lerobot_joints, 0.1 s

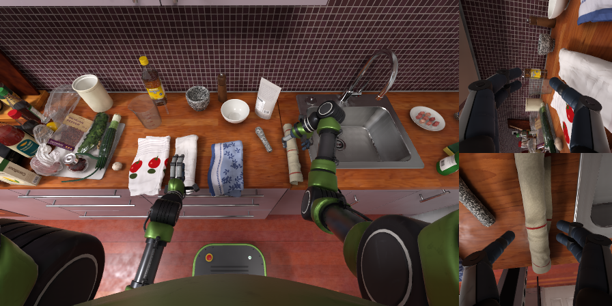R joints 16 22 78 40 -107 85, 583 -301 957, 0 -2 -100, -3 -100 2, 67, tips 0 -43 145, 12 42 147, -12 42 147. L joints -10 -34 124 -10 -46 14, 460 193 1032, 100 0 -8, -8 0 -100, 45, tips 0 32 145, 12 -30 147, -12 -30 147. Torso joints 747. Base. Head 0 60. Camera 99 0 1736, 50 0 -87, 0 -100 0
{"right_j1.pos": 16.4, "right_j2.pos": 22.2, "right_j3.pos": 78.4, "right_j4.pos": 39.7, "right_j5.pos": -107.1, "right_j6.pos": 85.1, "right_grip.pos": 53, "right_thumb_x.pos": 0.0, "right_thumb_y.pos": -42.8, "right_thumb_z.pos": 145.3, "right_index_x.pos": 11.5, "right_index_y.pos": 41.6, "right_index_z.pos": 146.5, "right_middle_x.pos": -11.5, "right_middle_y.pos": 41.7, "right_middle_z.pos": 146.5, "left_j1.pos": -9.7, "left_j2.pos": -34.1, "left_j3.pos": 124.2, "left_j4.pos": -9.7, "left_j5.pos": -45.5, "left_j6.pos": 13.7, "left_grip.pos": 35, "left_thumb_x.pos": 0.0, "left_thumb_y.pos": 31.5, "left_thumb_z.pos": 145.5, "left_index_x.pos": 11.5, "left_index_y.pos": -30.2, "left_index_z.pos": 147.0, "left_middle_x.pos": -11.5, "left_middle_y.pos": -30.1, "left_middle_z.pos": 146.9, "t1.pos": 747.2, "forward.pos": 0.0, "left.pos": 0.0, "turn_left.pos": 0.0, "pan.pos": 0.0, "tilt.pos": 60.1}

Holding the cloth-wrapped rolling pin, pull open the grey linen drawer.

{"right_j1.pos": 16.5, "right_j2.pos": 22.0, "right_j3.pos": 76.2, "right_j4.pos": 39.3, "right_j5.pos": -105.3, "right_j6.pos": 83.6, "right_grip.pos": 54, "right_thumb_x.pos": 0.0, "right_thumb_y.pos": -43.1, "right_thumb_z.pos": 145.3, "right_index_x.pos": 11.5, "right_index_y.pos": 42.0, "right_index_z.pos": 146.5, "right_middle_x.pos": -11.5, "right_middle_y.pos": 42.0, "right_middle_z.pos": 146.5, "left_j1.pos": -9.8, "left_j2.pos": -34.0, "left_j3.pos": 124.2, "left_j4.pos": -9.7, "left_j5.pos": -45.6, "left_j6.pos": 13.8, "left_grip.pos": 35, "left_thumb_x.pos": 0.0, "left_thumb_y.pos": 31.6, "left_thumb_z.pos": 145.4, "left_index_x.pos": 11.5, "left_index_y.pos": -30.3, "left_index_z.pos": 146.9, "left_middle_x.pos": -11.5, "left_middle_y.pos": -30.2, "left_middle_z.pos": 146.9, "t1.pos": 747.2, "forward.pos": 0.1, "left.pos": 0.0, "turn_left.pos": 0.0, "pan.pos": 0.0, "tilt.pos": 60.1}
